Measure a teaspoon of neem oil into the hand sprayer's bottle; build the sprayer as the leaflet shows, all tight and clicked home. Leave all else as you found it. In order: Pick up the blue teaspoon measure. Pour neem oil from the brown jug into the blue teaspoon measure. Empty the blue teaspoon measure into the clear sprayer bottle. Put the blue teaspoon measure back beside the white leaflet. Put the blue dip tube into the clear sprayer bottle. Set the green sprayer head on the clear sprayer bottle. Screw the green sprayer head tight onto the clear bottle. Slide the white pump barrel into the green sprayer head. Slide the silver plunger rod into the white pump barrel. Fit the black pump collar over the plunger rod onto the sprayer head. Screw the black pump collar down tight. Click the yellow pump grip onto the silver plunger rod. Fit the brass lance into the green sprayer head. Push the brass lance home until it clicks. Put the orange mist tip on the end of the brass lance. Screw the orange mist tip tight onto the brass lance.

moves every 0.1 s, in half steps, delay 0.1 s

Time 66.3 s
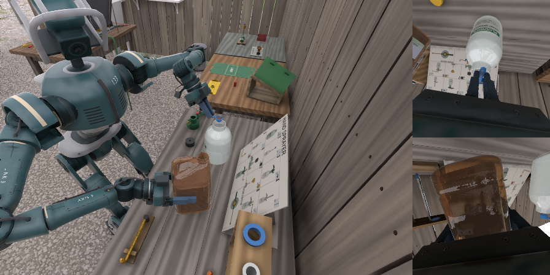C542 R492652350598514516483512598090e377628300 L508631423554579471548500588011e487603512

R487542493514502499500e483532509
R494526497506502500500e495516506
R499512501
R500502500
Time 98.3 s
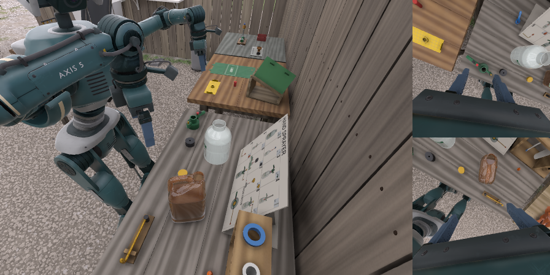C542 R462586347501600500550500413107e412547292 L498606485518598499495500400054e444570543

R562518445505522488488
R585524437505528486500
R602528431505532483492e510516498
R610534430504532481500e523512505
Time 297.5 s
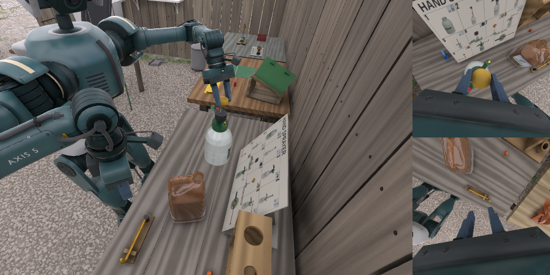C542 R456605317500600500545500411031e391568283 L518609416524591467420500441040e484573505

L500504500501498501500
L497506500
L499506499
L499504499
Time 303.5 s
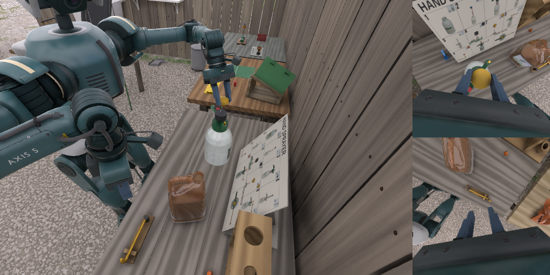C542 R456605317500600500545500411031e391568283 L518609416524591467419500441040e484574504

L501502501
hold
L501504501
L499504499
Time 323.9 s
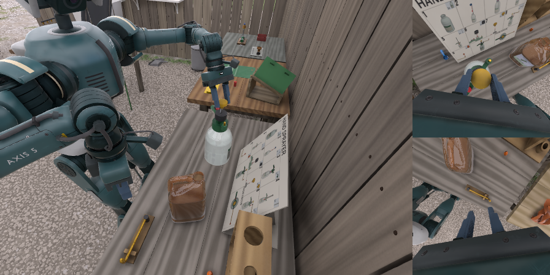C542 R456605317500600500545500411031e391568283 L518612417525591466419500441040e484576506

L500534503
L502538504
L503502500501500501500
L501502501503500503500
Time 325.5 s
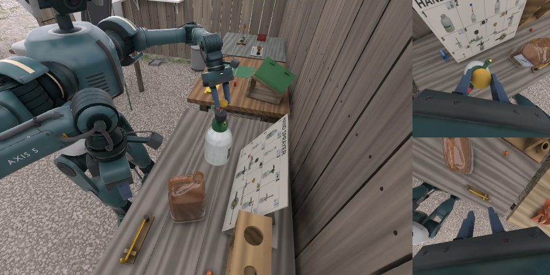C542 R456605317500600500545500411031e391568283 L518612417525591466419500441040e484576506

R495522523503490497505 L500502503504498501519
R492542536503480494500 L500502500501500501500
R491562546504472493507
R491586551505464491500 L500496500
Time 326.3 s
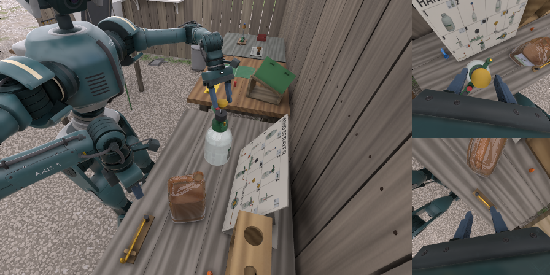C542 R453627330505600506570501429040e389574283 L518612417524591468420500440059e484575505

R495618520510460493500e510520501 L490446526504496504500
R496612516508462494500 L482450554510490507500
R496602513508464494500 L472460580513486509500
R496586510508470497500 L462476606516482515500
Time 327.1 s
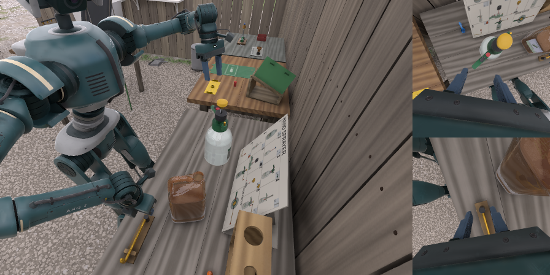C542 R452670338506597523596500472040e395584284 L507597447516598486432500427059e474568521

L456516612515480519500
R500500500 L464524595515482516500
L472526572512484514500
L481524547507490510500
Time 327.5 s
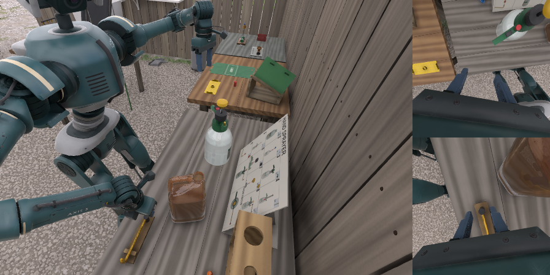C542 R452672338506597524597500474040e395584284 L498600470504600498444501417059e461570533

L490518529505494507500
L495510514
L499504504
hold
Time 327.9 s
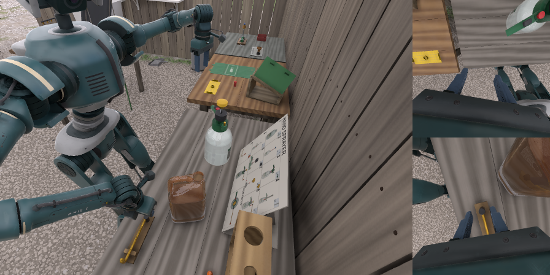C542 R452672338506597524597500474040e395584284 L495604477499600502448501414059e457571536

hold
hold
hold
hold
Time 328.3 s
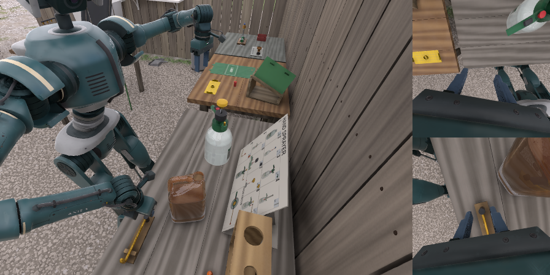C542 R452672338506597524597500474040e395584284 L495604478499600502448501414059e457571536

R500502500
R500508500500498500500
R497518500
R497530500500496500500
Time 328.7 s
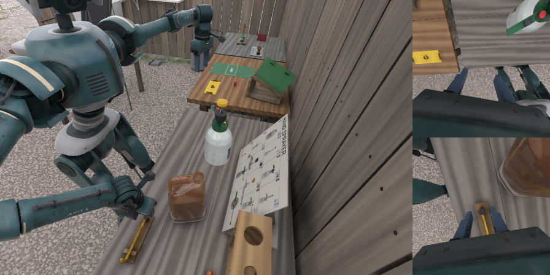C542 R452672338506597524597500475040e395585284 L495604477499600502448501414059e457571536

R499538499499496499500
R499540499
R500534500500498500500
R500526500
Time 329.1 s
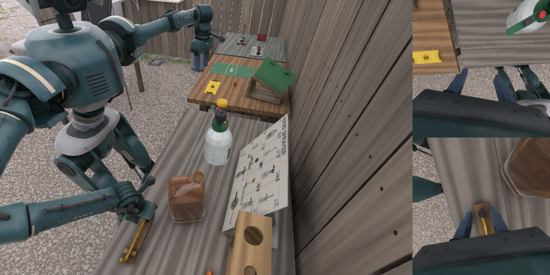C542 R451679338506597523597500477040e398587284 L495604477499600502448501414059e457571536

R500516500
R500508500
hold
hold
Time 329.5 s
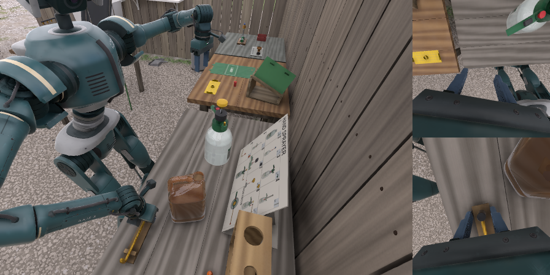C542 R451683338505597523597500478040e399589285 L495604477499600502448501414059e457571536

R500500500500500500460
hold
hold
hold
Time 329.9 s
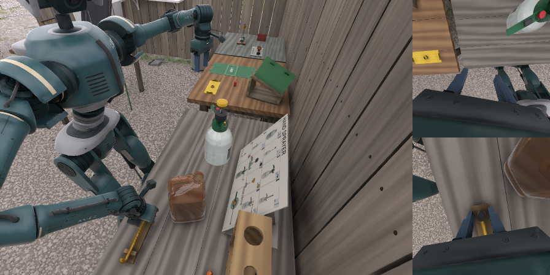C542 R451683338505597523597500478028e399589285 L495604477499600502448501414059e457571536

hold
hold
hold
hold
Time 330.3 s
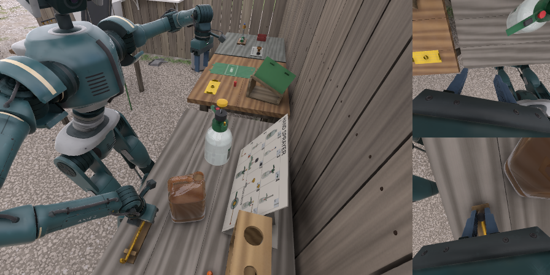C542 R451683338505597523597500478017e399589285 L495604477499600502448501414059e457571536

hold
hold
R500492500
R500484500
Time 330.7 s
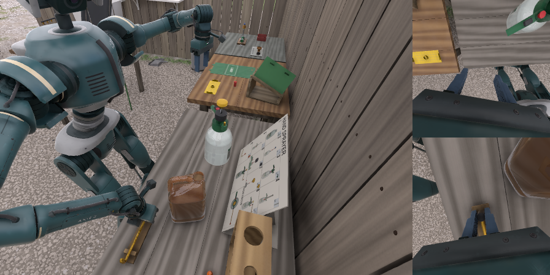C542 R451683338505597523597500478017e399589285 L495604477499600502448501414059e457571536

R500466500
R501446501
R504420504500498500500
R507398507500496500500e480460492
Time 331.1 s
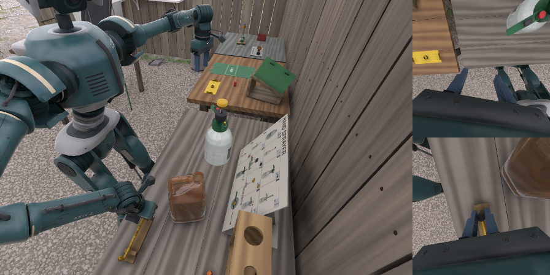C542 R451677338506597523597500477017e397587284 L495604477499600502448501414059e457571536

R510382509500494500500
R513372512500494500500
R515370516501492501500
R518370519501492501500
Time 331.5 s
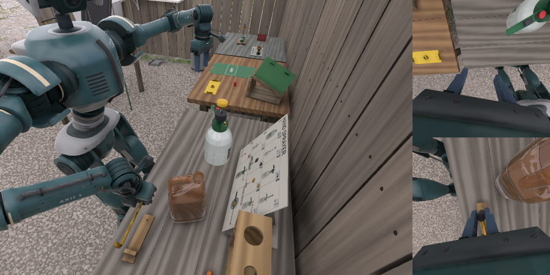C542 R453653340505597523598499481017e392579283 L495604477499600502448501414059e457571536

R522368523501490501500
R525370526500490500500
R531370528500492500500e550458508
R535372533501492501500e563450514
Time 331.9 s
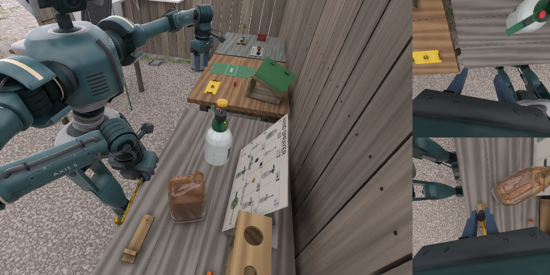C542 R457626344504597524599499487017e397573283 L495604477499600502448501414059e457571536

R538374538501492501500e570446521
R541376541500492500500
R547380546500492500500
R552386550500492500500
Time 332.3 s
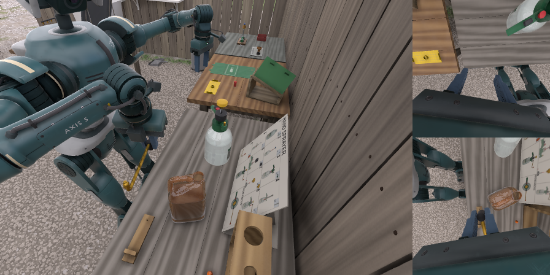C542 R465599351502597524600500493017e410562287 L495604477499600502448501414059e457571536

R559392557500492500500
R563400561500492500500e582440567
R572410569500490500500e580438579
R578424575501492499500e577448588
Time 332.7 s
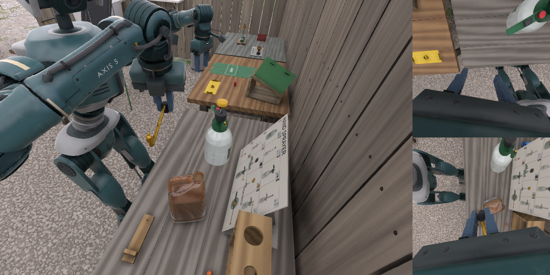C542 R476576363500597524600500499017e428551299 L495604477499600502448501414059e457571536

R583446582501492499500e575460596
R588468584501492499500e572470605
R591494587499492499500e568484609
R590522586500492497500e562502606
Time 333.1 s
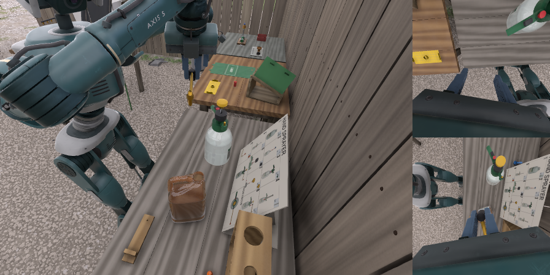C542 R493564380498597524600501506017e444541319 L495604477499600502448501414059e457571536

R585552582500492497500e555520597 Le499494501
R579574573501494499500e549534589
R569594561500494497500e541544571
R559608551500492497500e533552558
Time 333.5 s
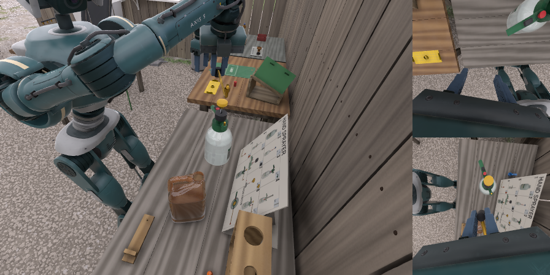C542 R510572397496597524599501511017e455544341 L495604477499600502448501414059e457571536

R546616542499492499500
R537616531499494499500
R528610523500494497500
R520602516501494499500
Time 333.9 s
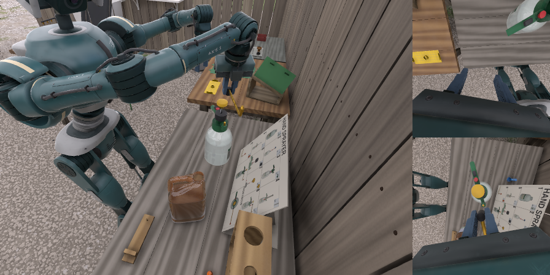C542 R520594407495597523599501517017e461555351 L495604478499600502448501414059e457571536

R513588512500494500500
R509574508500496500500e506530511
R506552505e503520506
R503532503499498499500
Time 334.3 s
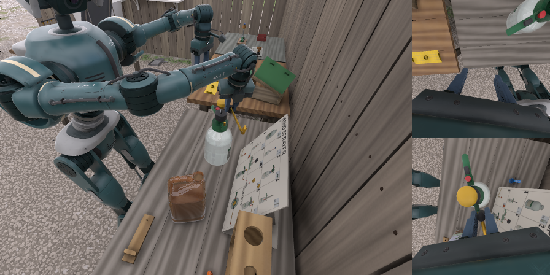C542 R523613410495597524598500521017e464565354 L495604477499600502448501414059e457571536

R501514501
hold
L500500500
hold
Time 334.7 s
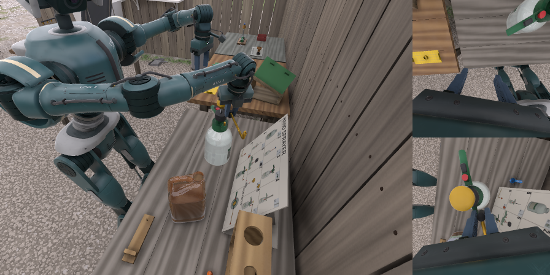C542 R523617410495597523598500522017e464567355 L495604477499600502448501414059e457571536

hold
hold
hold
hold
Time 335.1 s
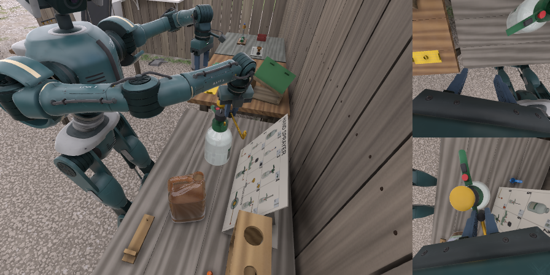C542 R523617410495597523598500522017e464567355 L495604477499600502448501414059e457571536

hold
hold
hold
hold
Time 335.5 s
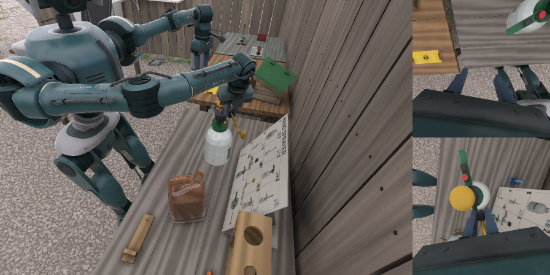C542 R523617410495597523598500522017e464567355 L495604477499600502448501414059e457571536

hold
hold
hold
hold
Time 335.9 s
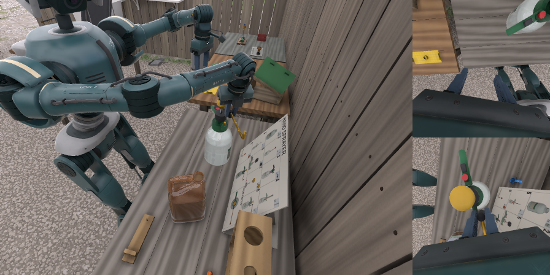C542 R523617410495597523598500522017e464567355 L495604477499600502448501414059e457571536

hold
hold
hold
hold
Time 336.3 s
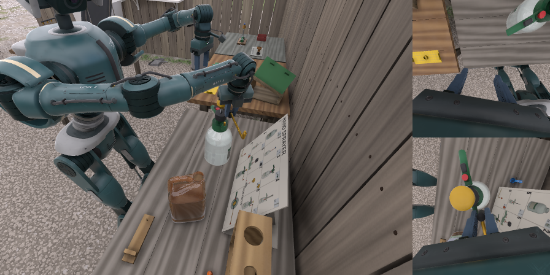C542 R523617410495597523598500522017e464567355 L495604477499600502448501414059e457571536

hold
hold
hold
hold
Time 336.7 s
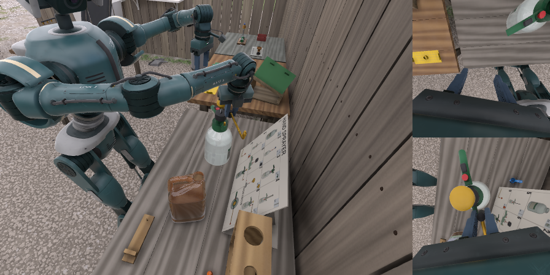C542 R523617410495597523598500522017e464567355 L495604477499600502448501414059e457571536

hold
hold
hold
hold
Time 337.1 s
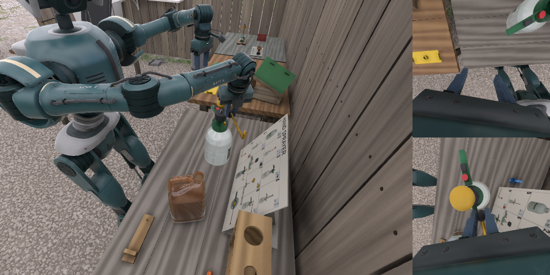C542 R523617410495597523598500522017e464567355 L495604477499600502448501414059e457571536

hold
hold
hold
hold
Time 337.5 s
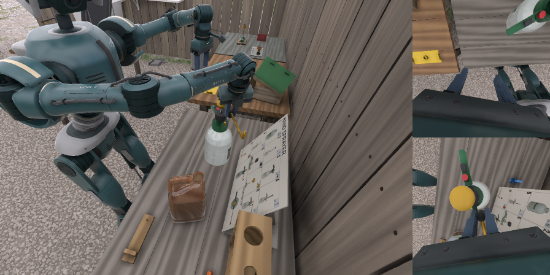C542 R523617410495597523598500522017e464567355 L495604477499600502448501414059e457571536

hold
hold
hold
hold
